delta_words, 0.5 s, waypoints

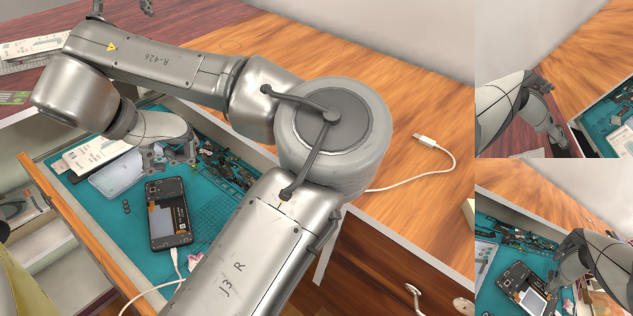R -117 452 443, 4 100 2, 90 -5 44, 12, tips 16 29 122, 19 67 122, 7 47 78, -11 44 70. L -253 311 769, 0 100 0, -77 0 -64, 104, tips 9 10 133, 25 -112 135, 6 -113 135, -11 -113 131. Camera 1379, 0 70 71, 100 0 0

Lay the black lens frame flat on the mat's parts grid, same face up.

R left 90 down 77 near 9 cw 3 open 1t500501501i499505502m500500502r500500502 L right 0
